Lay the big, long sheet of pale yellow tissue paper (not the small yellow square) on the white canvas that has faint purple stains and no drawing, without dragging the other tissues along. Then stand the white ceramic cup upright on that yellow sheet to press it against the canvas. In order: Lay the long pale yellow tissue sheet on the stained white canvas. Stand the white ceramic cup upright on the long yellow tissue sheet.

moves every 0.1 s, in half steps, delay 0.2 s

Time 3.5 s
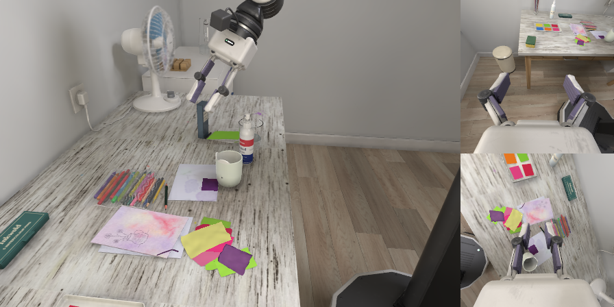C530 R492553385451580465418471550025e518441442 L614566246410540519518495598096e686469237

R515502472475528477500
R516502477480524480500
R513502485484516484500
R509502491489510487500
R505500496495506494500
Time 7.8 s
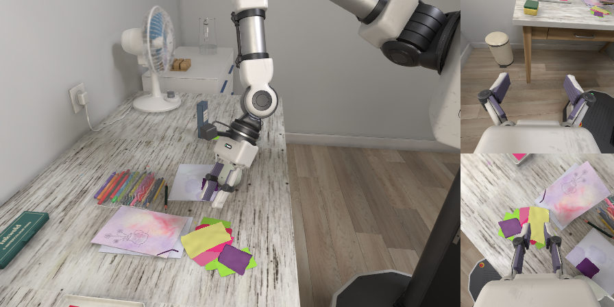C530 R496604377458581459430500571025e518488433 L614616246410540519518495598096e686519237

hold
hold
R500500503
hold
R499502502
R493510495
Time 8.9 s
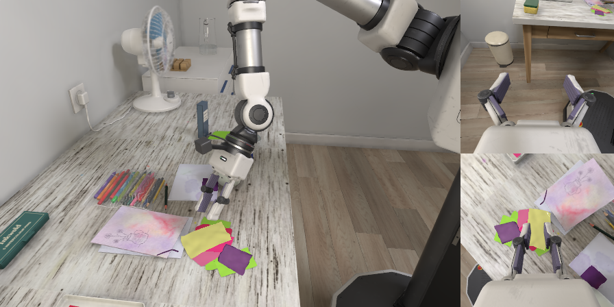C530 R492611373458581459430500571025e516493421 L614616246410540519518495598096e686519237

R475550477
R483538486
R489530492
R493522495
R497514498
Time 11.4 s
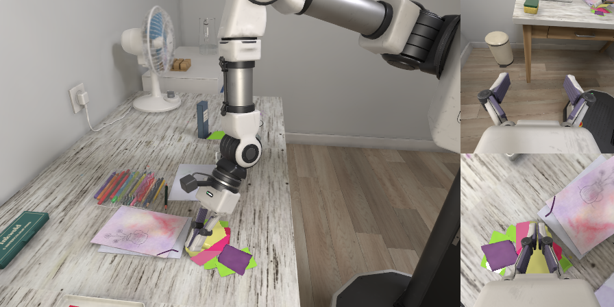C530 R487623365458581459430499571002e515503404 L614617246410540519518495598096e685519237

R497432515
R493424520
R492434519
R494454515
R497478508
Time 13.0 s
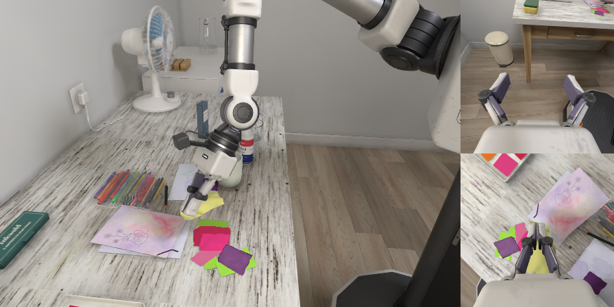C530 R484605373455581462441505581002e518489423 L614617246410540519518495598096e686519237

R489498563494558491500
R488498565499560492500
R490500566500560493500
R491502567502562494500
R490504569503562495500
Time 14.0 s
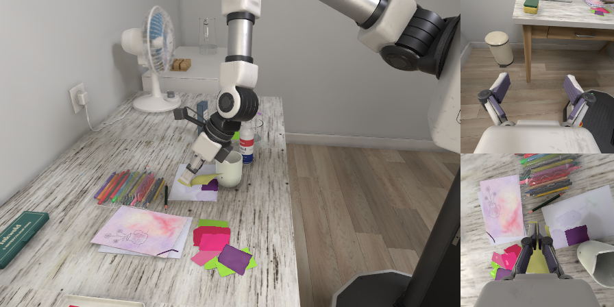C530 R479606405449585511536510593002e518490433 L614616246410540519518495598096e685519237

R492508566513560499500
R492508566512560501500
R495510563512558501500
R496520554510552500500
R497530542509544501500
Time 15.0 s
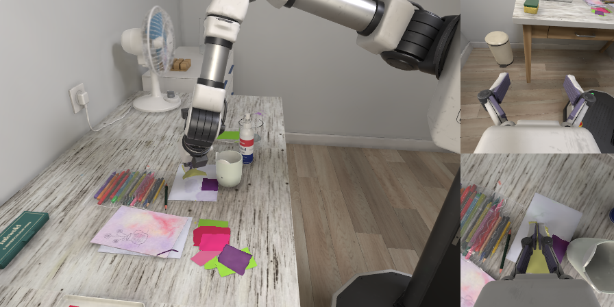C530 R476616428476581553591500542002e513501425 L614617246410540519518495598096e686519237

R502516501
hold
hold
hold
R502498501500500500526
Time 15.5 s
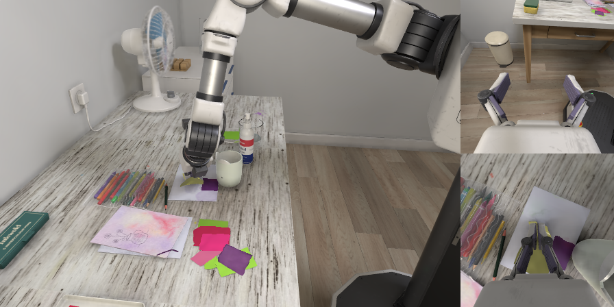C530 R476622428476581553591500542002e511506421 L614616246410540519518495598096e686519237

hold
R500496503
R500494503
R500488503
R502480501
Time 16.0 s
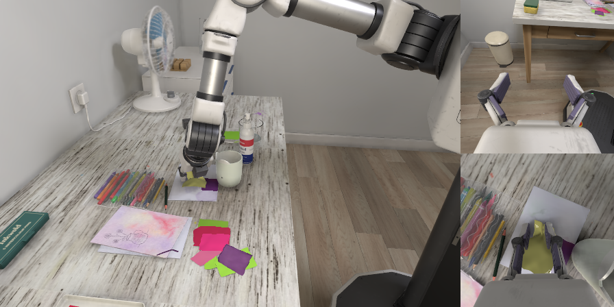C530 R476622429476581554591500542028e511505422 L614617246410540519518495598096e686519237

R502462501
R502444501500500500504
R506424502500498500500
R512416501500492500514
R524418500500484500500
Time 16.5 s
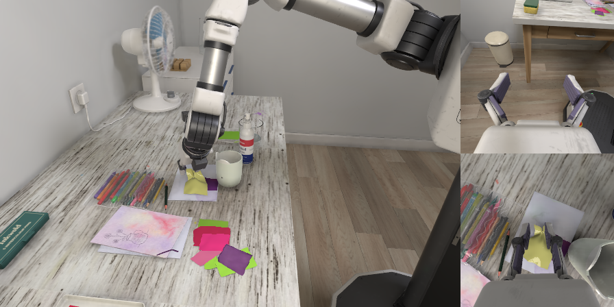C530 R476614428476581553591500542032e514498428 L614617246410540519518495598096e686519237

R536428498500478500517
R548444498502470501500
R556456498502464501520
R560468499501460498500
R560476499501460498519
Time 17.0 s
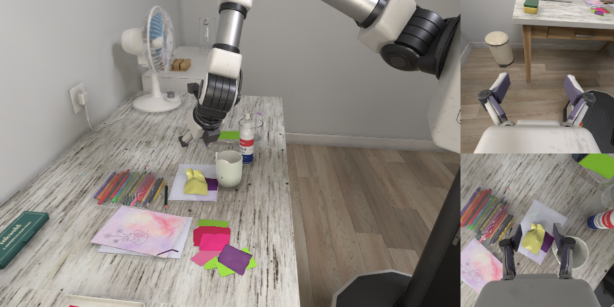C530 R482598428468581549584501554059e520488440 L614616246410540519518495598096e686519237

R562488500501460498500
R561496497500460500511
R556502498500464500500
R548504498500468500500
R536504498500478500500
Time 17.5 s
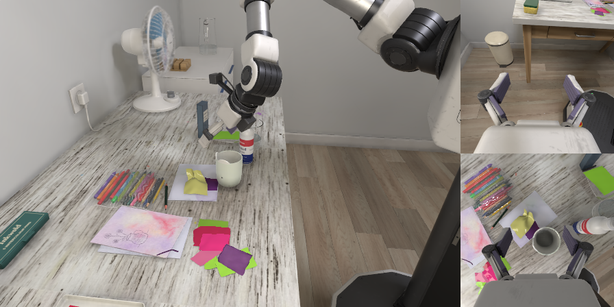C530 R498593427453581534559500581095e525492463 L614616246410540519519495598096e685519237

R524504500500486500500
R512502501500492500500
hold
hold
hold
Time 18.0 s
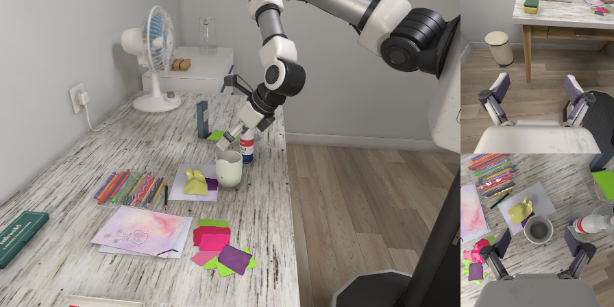C530 R504594426448581527546500589095e526498470 L614616246410540519518495598096e685519237

R500508503
R499520504
R498542506
R495558507
R494570508
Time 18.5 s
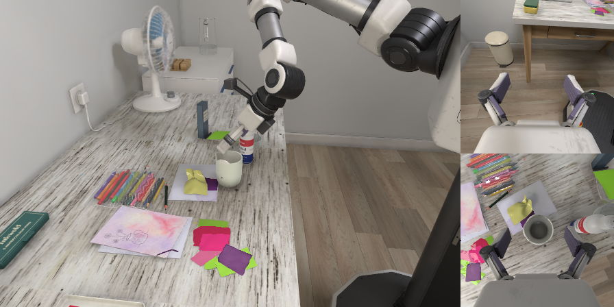C530 R504596426448581527546500589095e525498469 L614616246410540519518495598096e685519237

R493568507500500500500
R495560507
R498550503
R500534503
R500520503
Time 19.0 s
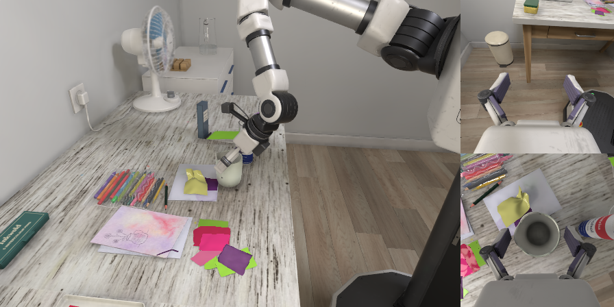C530 R502612428448581527546500589095e517502456 L614617246410540519518495598096e685519237

hold
hold
hold
R500498500500500500460
R500498500500500500460
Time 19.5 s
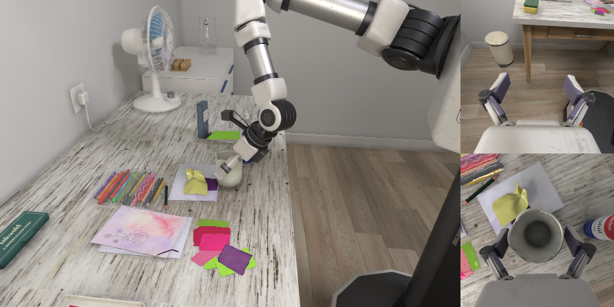C530 R502616428448581527546500589095e515505451 L614616246410540519518495598096e685519237

R502498501500500500460
R502500501500500500460
R500500503500500500490
R500500503500500500490
R500498503500500500490
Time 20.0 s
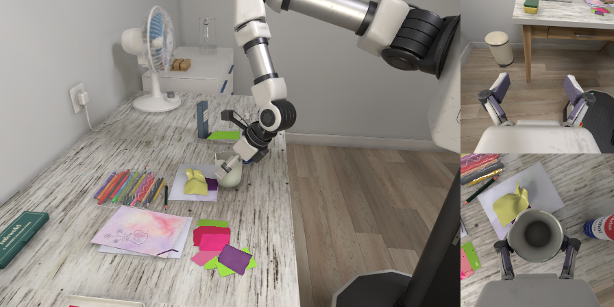C530 R502616428448581527546500589070e515504450 L614616246410540519518495598096e685519237

R500492503
R502482501
R502470501
R502460501
R502454501
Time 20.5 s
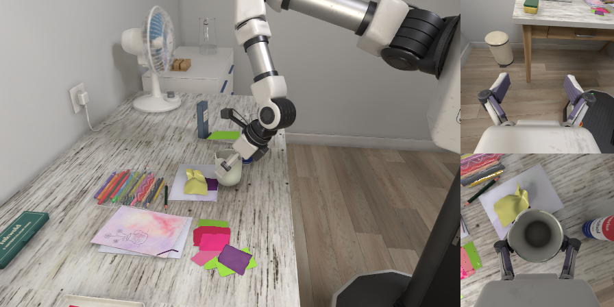C530 R502614428448581527546500589070e516504452 L614617246410540519518495598096e685519237

R502458501
R500466503
R500480503
hold
R502496501
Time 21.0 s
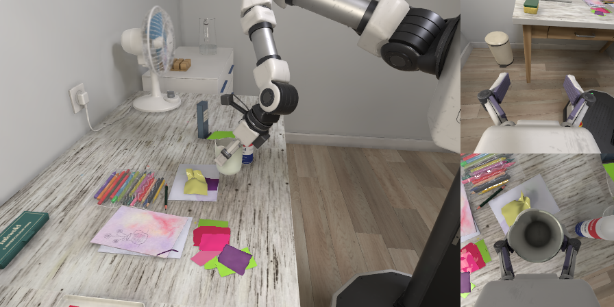C530 R502605428448581527546500589070e521502464 L614616246410540519518495598096e685519237

hold
hold
hold
R493498500500498500500
R481498496500496500500
R461498489500490500500
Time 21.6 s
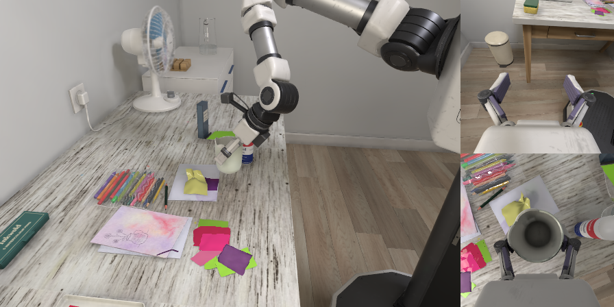C530 R502605428448581527546500589070e521502464 L614616246410540519518495598096e685519237

R443498484500486500500
R428500481499482502500
R423504480499482502500
R434514482499484502500
R449522486500488500500
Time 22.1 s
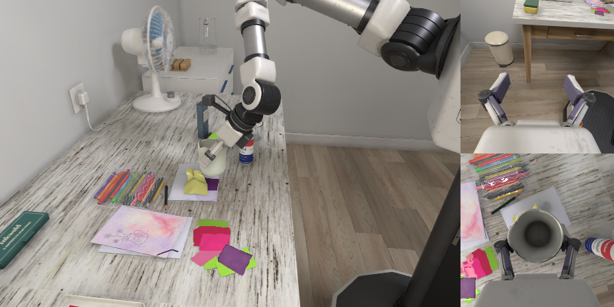C530 R489605424446581522537500593070e521500462 L614616246410540519518495598096e685519237

R471530492500492500500
R490534497
R500530500
R502524501
R502514501
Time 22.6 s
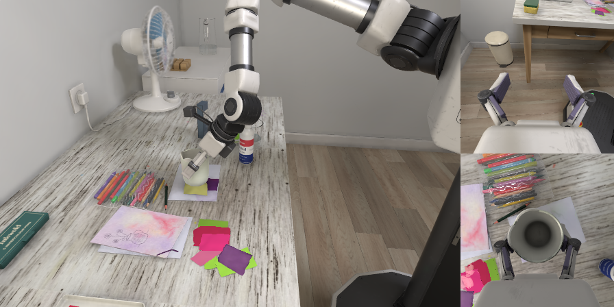C530 R480613422444581518530499595070e516501451 L614616246410540519518495598096e686519237

R503508502
hold
hold
hold
R502502501500500500526
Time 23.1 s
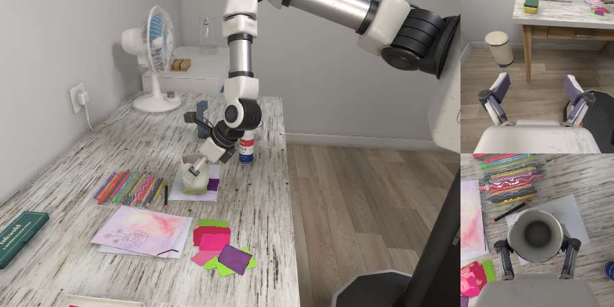C530 R480615422444581518530500595070e515502449 L614616246410540519518495598096e685519237

hold
hold
hold
R502496501
R504488501
R511480498
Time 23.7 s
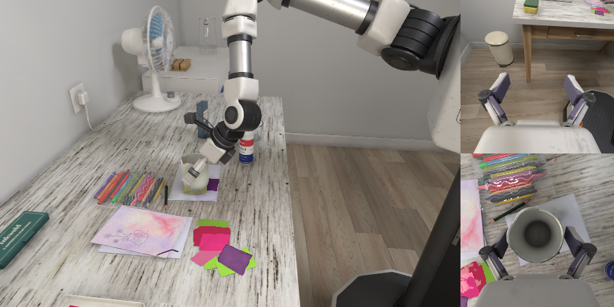C530 R480615422444581518530500595096e515502449 L614617246410540519518495598096e685519237

R521462495
R529442494
R535422493
R536410491
R536404491
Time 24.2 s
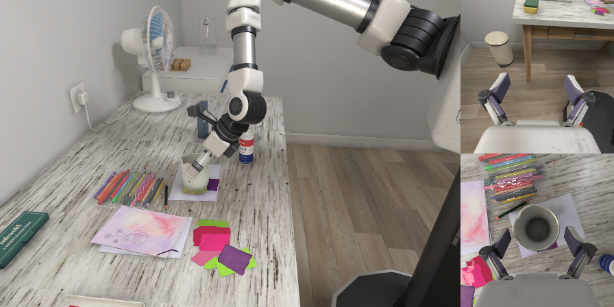C530 R484607420444581518530500595096e520497457 L614617246410540519518495598096e685519237

R533408492500500500500
R523428495
R516452499
R507476500
hold
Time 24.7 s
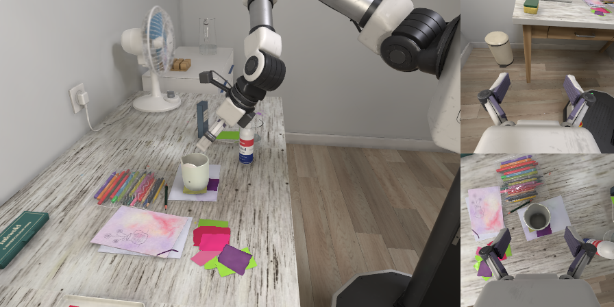C530 R491587418444581517530500595096e528490467 L614616246410540519518495598096e685519237

hold
hold
hold
hold
hold
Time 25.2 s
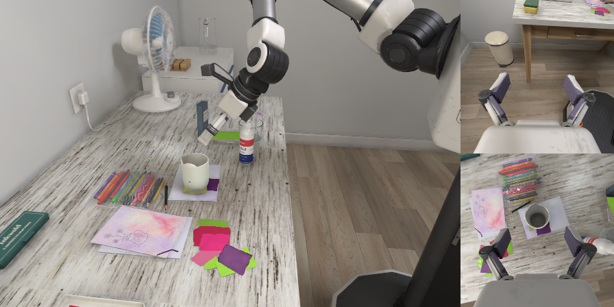C530 R492585418444581518530500595096e529489467 L614616246410540519518495598096e685519237

hold
hold
hold
hold
hold
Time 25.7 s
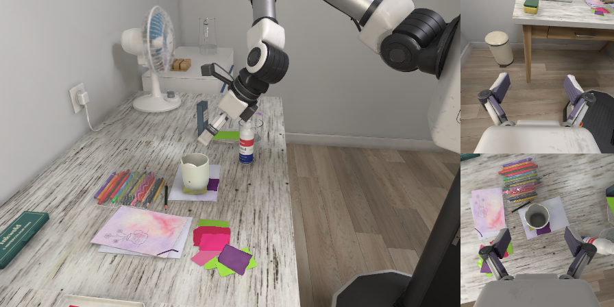C530 R492585418444581518530500595096e529489467 L614616246410540519518495598096e685519237

done
